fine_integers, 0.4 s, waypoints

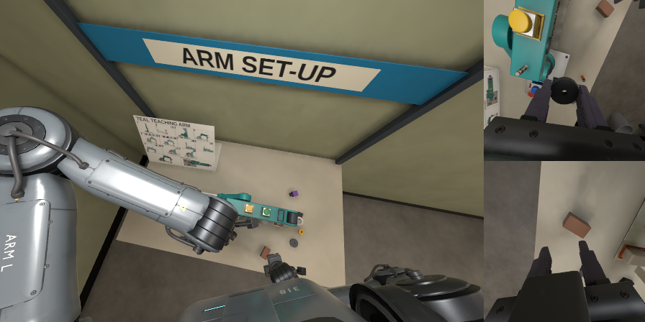R 31 -110 874, 0 0 -100, 100 0 0, 45. L 221 46 1102, 0 0 -100, -96 28 -1, 40. Base. Camera 215 -11 1705, 36 -7 -93, -19 -98 0
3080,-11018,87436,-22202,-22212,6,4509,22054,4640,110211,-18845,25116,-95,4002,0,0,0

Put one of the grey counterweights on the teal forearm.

3092,-11045,87410,-22183,-22215,7,4509,28478,1920,112109,-17674,25944,-22,2948,16,1,-2
